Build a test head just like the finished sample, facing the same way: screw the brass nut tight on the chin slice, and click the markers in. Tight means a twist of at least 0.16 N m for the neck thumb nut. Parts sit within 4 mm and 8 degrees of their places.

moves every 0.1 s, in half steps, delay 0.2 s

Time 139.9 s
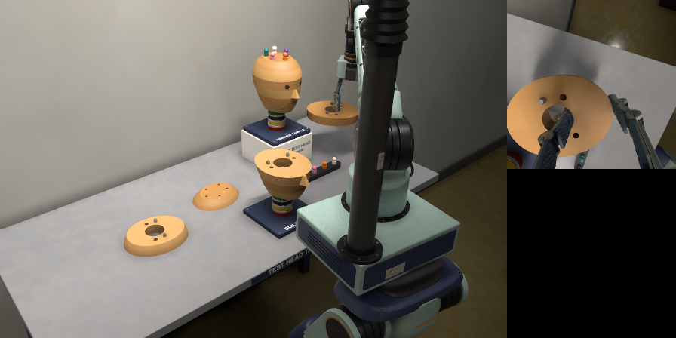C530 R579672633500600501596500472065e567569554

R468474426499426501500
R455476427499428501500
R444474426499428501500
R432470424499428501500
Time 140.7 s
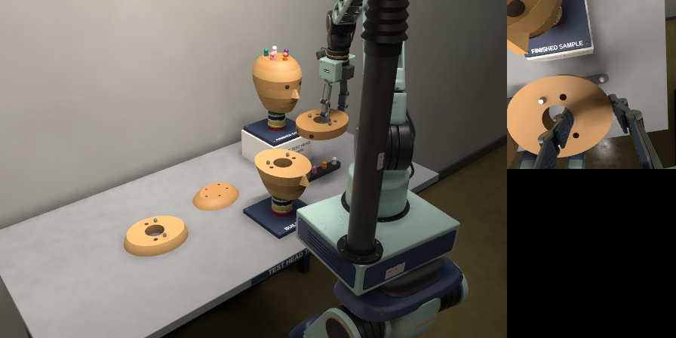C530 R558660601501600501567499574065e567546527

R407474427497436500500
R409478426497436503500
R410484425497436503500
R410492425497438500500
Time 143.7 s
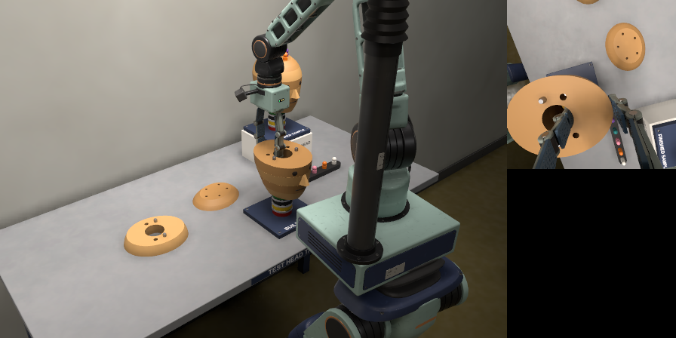C530 R510664558500600500439500579065e557539509

R500502500501500501500
R500502500
hold
hold
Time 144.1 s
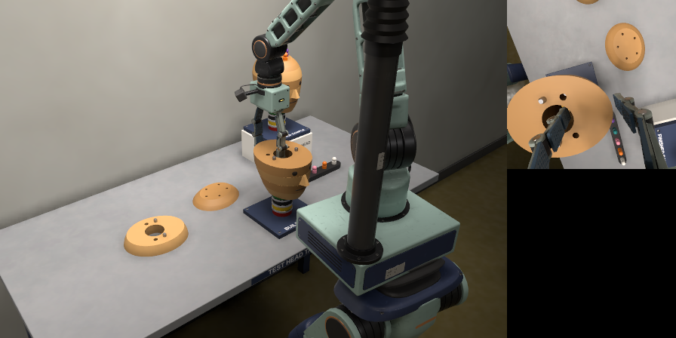C530 R509664558500600500439499579082e557539508

R500470500
R497444497
R483446491500510500500
R464462484499524499500
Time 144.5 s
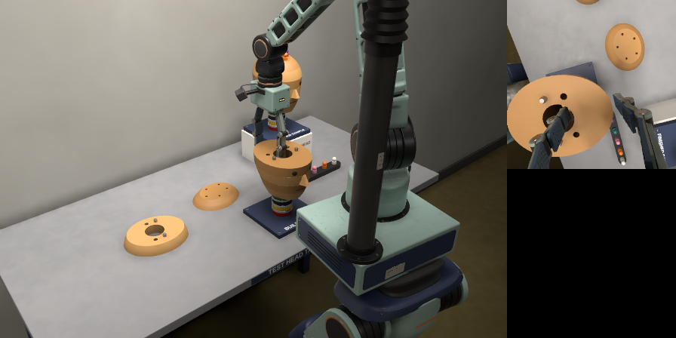C530 R510662559500600500439499579082e557538506

R436484471499544499500
R414500462500560500500
R406524459500566500500
R407546460499568501500
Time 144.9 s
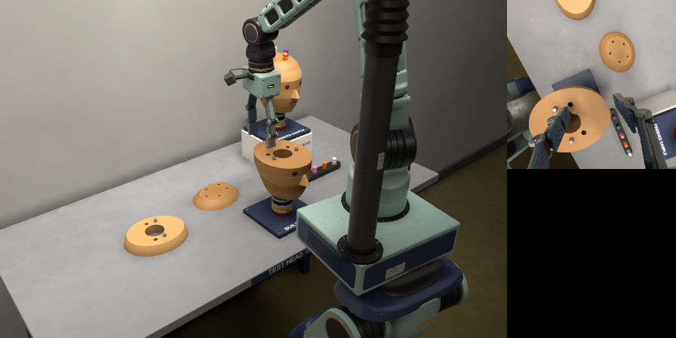C530 R502653555500600500455500589082e556537503

R408562461499570501500
R411568462501568501500
R414574462501568501500
R414576462500568503500
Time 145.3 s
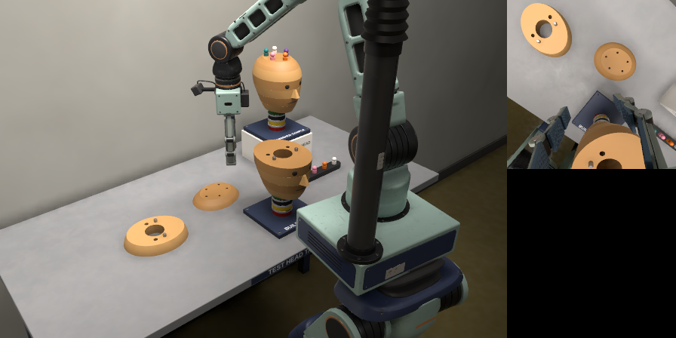C530 R479664545501600500511500599082e540544514

R415576466500566503500
R417578465500566503500
R417580465501566501500
R424574469501562501500
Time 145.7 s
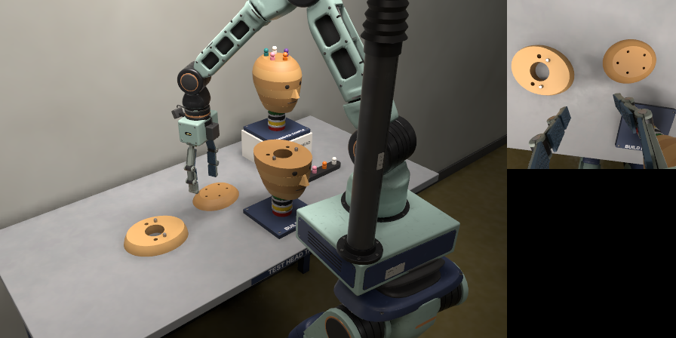C530 R462678538501600500553500585082e526551517

R440560476500550503500
R457542482500536503500
R476522492503520503500
hold
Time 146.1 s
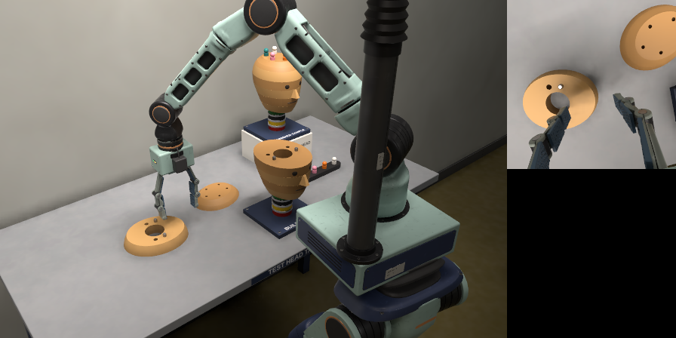C530 R446695530501600500585499553082e507564515

hold
R501498501499500501500
R500500500
hold
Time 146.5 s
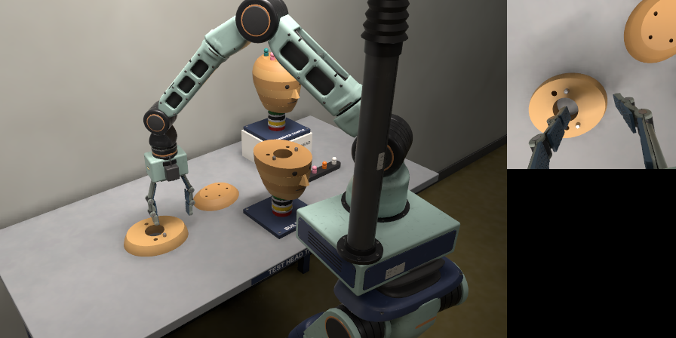C530 R443697529500600501589499546082e504566513

R500504500
R501520499
R503538497
R503546497
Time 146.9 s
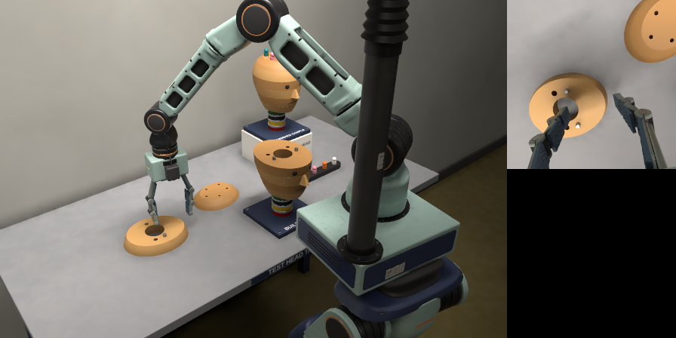C530 R443698529500600500589500546082e504566514

R500542500
R500526500
hold
hold
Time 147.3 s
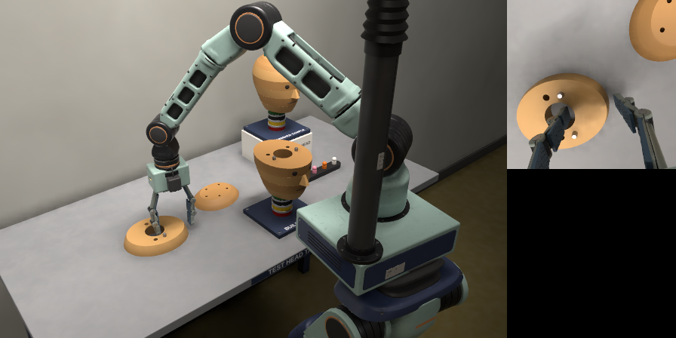C530 R444706529500600500589500546082e501571515

R500500500500500500470
R500500500
hold
hold
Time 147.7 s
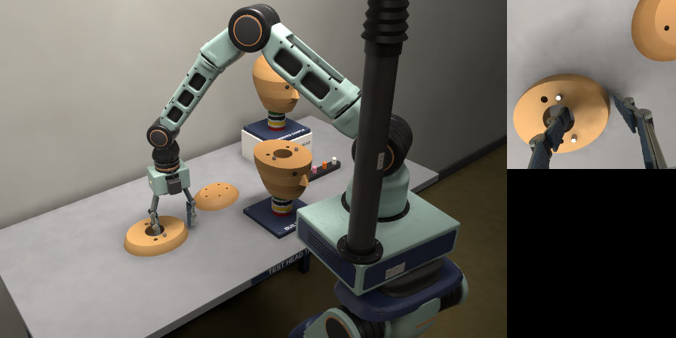C530 R444707529500600500589500546080e500571515

hold
hold
hold
hold
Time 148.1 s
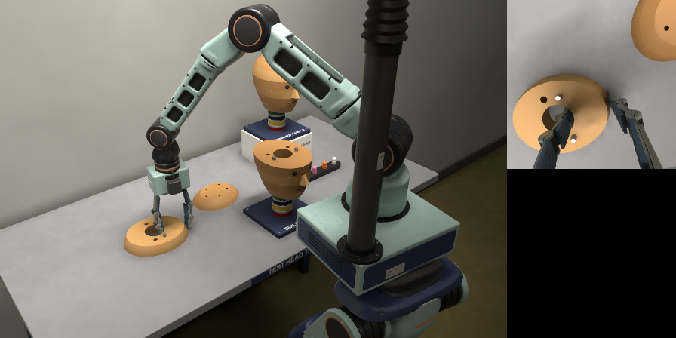C530 R444707529500600500589500546064e500571515

R501472501500498500500
R508440503500494500500
R524414511500480503500
R543404518499464501500
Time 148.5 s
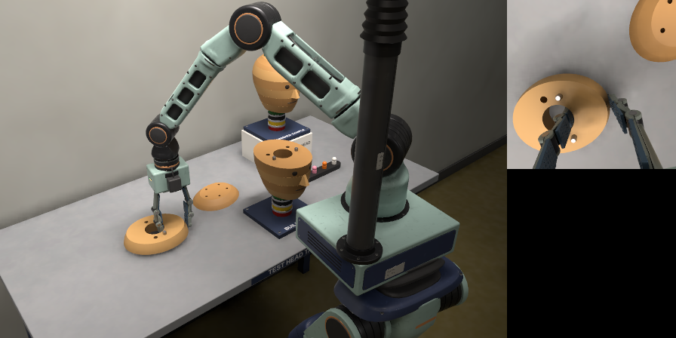C530 R444701529500600500588499548064e503567514

R555404525500454500500
R561408526500450500500
R565410527499446499500
R567412529499444499500
